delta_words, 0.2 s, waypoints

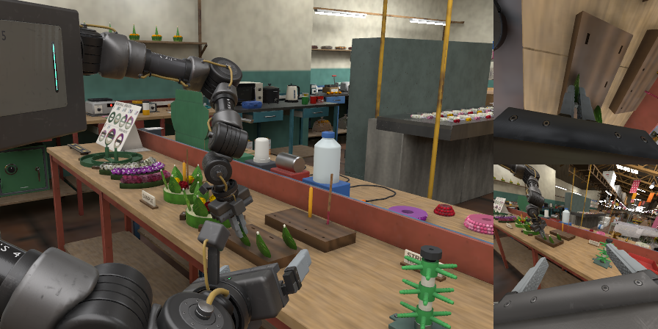R 24 274 564, 37 7 93, 88 -35 -33, 110. L -11 464 1175, 31 93 22, 75 -38 54, 7. Camera 1397, 0 23 97, 100 -1 0

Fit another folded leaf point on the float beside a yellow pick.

R right 0 L up 2 open 1
